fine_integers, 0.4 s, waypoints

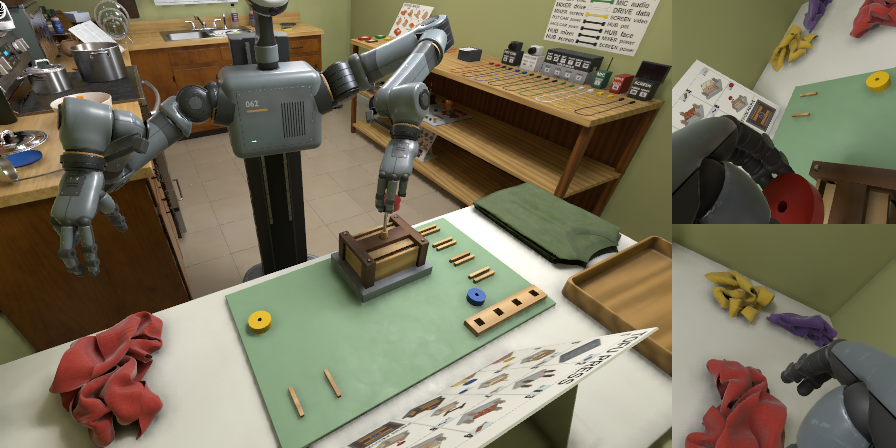R 559 -402 253, 0 0 -100, 94 -34 0, 96, tips 16 -12 122, 29 106 123, 6 107 124, -13 40 66. L 545 171 230, 1 0 -100, -83 56 -1, 48, tips 16 -13 124, 26 -77 125, 6 -78 125, -14 -42 56. Camera 1155 -154 672, -76 25 -60, 31 95 0
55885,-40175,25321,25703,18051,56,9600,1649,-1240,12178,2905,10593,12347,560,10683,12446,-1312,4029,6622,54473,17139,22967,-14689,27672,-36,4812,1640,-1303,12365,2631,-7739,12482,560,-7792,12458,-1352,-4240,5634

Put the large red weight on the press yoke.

55849,-40201,25337,25703,18049,63,9600,1662,-1186,12221,2905,10545,12376,560,10690,12425,-1318,4027,6632,54252,17065,22451,-14776,27833,-146,3349,1888,-4078,11776,2537,-6339,12214,560,-6423,12060,-1341,-4245,5627
